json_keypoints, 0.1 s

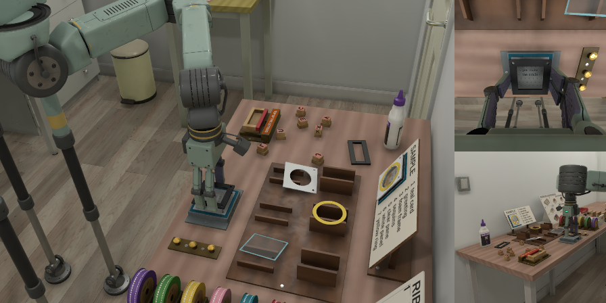R 608 -25 738, 1 0 -100, -1 -100 0, 72. Base. Camera 906 -689 1391, -29 74 -61, 95 31 -7
{"arm": {"points": [607.1, -25.3, 857.9, 608.1, 20.9, 738.1, 607.5, -70.8, 737.8]}, "base": [0.0, 0.0, 0.000]}

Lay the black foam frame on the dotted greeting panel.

{"arm": {"points": [607.4, -25.2, 855.9, 608.1, 20.8, 736.0, 607.5, -70.7, 735.9]}}
